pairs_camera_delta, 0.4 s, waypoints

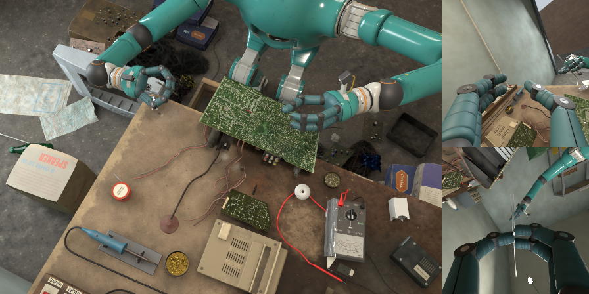R -130 -154 1021, 93 24 -27, 26 -96 4, 0, tips 0 -10 129, 12 6 130, -12 5 130. L 160 -72 841, -96 21 -17, -26 -59 76, 28, tips 0 23 146, 12 -22 147, -12 -22 147. Camera 1766, -1 -39 -92

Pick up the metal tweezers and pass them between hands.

R: position x=-1 y=-1 z=-1 rotation rx=-0.1 ry=+0.0 rz=+0.0 thumb thumb_x=+0 thumb_y=+4 thumb_z=-2 index index_x=+0 index_y=-3 index_z=-2 middle middle_x=+0 middle_y=-4 middle_z=-2 | L: position x=-110 y=+9 z=+45 rotation rx=+27.6 ry=+4.7 rz=+14.9 grip=+1 thumb thumb_x=+0 thumb_y=+0 thumb_z=+0 index index_x=+0 index_y=+0 index_z=-1 middle middle_x=+0 middle_y=+0 middle_z=-1
